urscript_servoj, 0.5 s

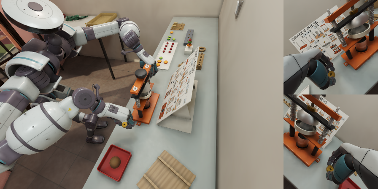R joints 124 91 -83 136 63 -72 58, 583 -396 94, 0 0 -100, 99 -14 0, 20, tips 22 36 153, 33 76 155, 9 77 154. L joints 119 38 -77 118 59 -76 52, 707 -15 94, 0 -1 -100, -89 46 -1, 19, tips 22 -36 153, 34 -76 155, 8 -75 154. Torso joints 277. Base. Camera 755 -737 697, -11 66 -74, 99 4 -11
servoj([2.1664, 1.5812, -1.4479, 2.3760, 1.0948, -1.2552, 1.0126]) # right
rq_move(212) # right
set_thumb([0.022, 0.036, 0.153]) # right
set_index([0.033, 0.076, 0.155]) # right
set_middle([0.009, 0.077, 0.154]) # right
servoj([2.0717, 0.6658, -1.3453, 2.0597, 1.0374, -1.3327, 0.9159]) # left
rq_move(214) # left
set_thumb([0.022, -0.036, 0.153]) # left
set_index([0.034, -0.076, 0.155]) # left
set_middle([0.008, -0.075, 0.154]) # left
set_torso([0.277])
set_base([0.000, 0.000, 0.0000])

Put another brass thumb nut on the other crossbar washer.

servoj([2.3925, 1.4989, -1.3772, 2.2919, 1.3328, -1.4352, 0.8878]) # right
rq_move(244) # right
set_thumb([0.023, 0.048, 0.150]) # right
set_index([0.032, 0.070, 0.153]) # right
set_middle([0.008, 0.071, 0.152]) # right
servoj([2.2264, 0.6047, -1.2604, 1.9799, 1.2343, -1.4174, 0.8329]) # left
rq_move(246) # left
set_thumb([0.022, -0.050, 0.149]) # left
set_index([0.033, -0.068, 0.153]) # left
set_middle([0.008, -0.069, 0.152]) # left
set_base([0.000, 0.000, 0.0003])
